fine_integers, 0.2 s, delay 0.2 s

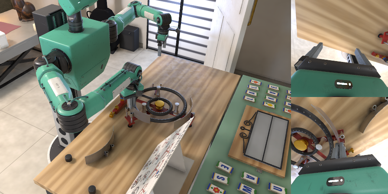R 441 -95 138, -1 -1 -100, -47 -88 1, 3. L 343 457 173, 0 0 -100, 18 -98 0, 110. Base. Camera 968 -973 1006, -36 70 -62, 88 48 3
44116,-9458,13813,30354,-7614,-47,302,34334,45743,17257,31261,2911,-10,11000,0,0,0

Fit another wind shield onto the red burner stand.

44139,-9474,12908,30327,-7653,-137,0,34353,45740,17250,31261,2911,-12,11000,-12,13,1
